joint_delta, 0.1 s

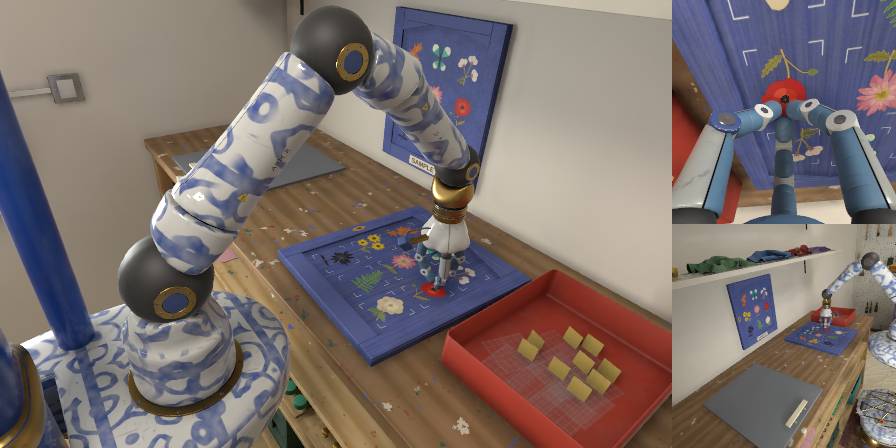R joints 9 35 5 99 -4 44 -50, 551 -42 44, 4 0 -100, 66 75 2, 7, tips 0 -11 147, 10 5 146, -10 6 146. Torso joints 493. Base. Camera -29 -462 593, 51 68 -53, 81 -59 3

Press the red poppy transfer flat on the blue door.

R472498463508502467592501t500500500i500500501m500500500 B500500500
